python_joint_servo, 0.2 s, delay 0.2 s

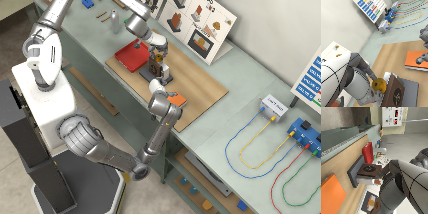R joints 24 13 4 123 -124 89 96, 555 -81 152, 76 18 -62, -19 98 6, 69, tips 9 -8 133, 17 107 136, 7 47 81, -11 43 72. L joints 110 57 -108 104 -98 38 -131, 613 84 170, 1 0 -100, -88 48 0, 15, tips 15 -28 134, 17 -71 136, 6 -47 80, -11 -43 71. Torso joints 710. Base. Camera -17 -951 1677, 28 44 -85, 86 -51 2
right.servo_j([0.417, 0.229, 0.064, 2.147, -2.162, 1.558, 1.683])
right.gripper.move(0.069)
right.move_thumb(0.009, -0.008, 0.133)
right.move_index(0.017, 0.107, 0.136)
right.move_middle(0.007, 0.047, 0.081)
right.move_ring(-0.011, 0.043, 0.072)
left.servo_j([1.919, 0.999, -1.885, 1.820, -1.708, 0.655, -2.282])
left.gripper.move(0.015)
left.move_thumb(0.015, -0.028, 0.134)
left.move_index(0.017, -0.071, 0.136)
left.move_middle(0.006, -0.047, 0.080)
left.move_ring(-0.011, -0.043, 0.071)
torso.move(0.710)
base.move(0.000, 0.000, 0.000)

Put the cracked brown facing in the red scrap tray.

right.servo_j([0.415, 0.232, 0.066, 2.150, -2.159, 1.559, 1.682])
right.move_index(0.016, 0.111, 0.135)
right.move_ring(-0.011, 0.043, 0.071)
left.servo_j([1.915, 1.000, -1.883, 1.816, -1.695, 0.652, -2.292])
left.gripper.move(0.000)
left.move_thumb(0.016, -0.042, 0.130)
left.move_index(0.019, -0.053, 0.131)
left.move_middle(0.007, -0.047, 0.077)
left.move_ring(-0.011, -0.043, 0.068)
